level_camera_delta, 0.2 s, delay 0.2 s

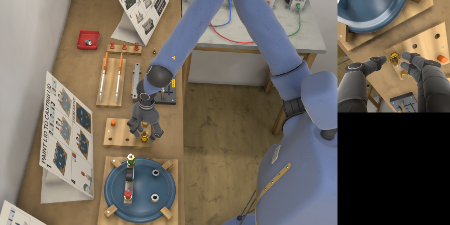R -2 1320 971, 0 100 -1, -87 0 49, 37, tips 0 -30 177, 15 29 178, -15 30 179. Base. Camera 1389, 5 77 64, 100 -7 0

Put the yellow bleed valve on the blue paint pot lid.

R500500500500500500490t500505500i500494500m500494500 B500500500
